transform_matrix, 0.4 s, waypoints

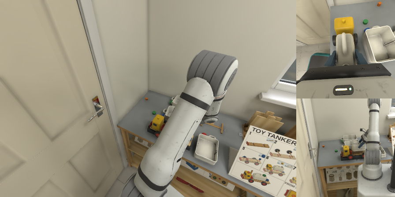R 161 -429 900, 63 10 -77, 16 -99 0, 57. Base. Head -51 39. Camera -22 83 1534, 49 -60 -63, -78 -63 0
matrix: 0.760 0.162 0.630 0.161 0.126 -0.987 0.101 -0.429 0.638 0.003 -0.770 0.900; gripper: 0.057
base: 0.000 0.000 0.000
head: -0.888 0.680

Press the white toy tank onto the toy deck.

matrix: 0.759 0.164 0.630 0.161 0.133 -0.986 0.097 -0.430 0.637 0.010 -0.770 0.887; gripper: 0.046
head: -0.891 0.681
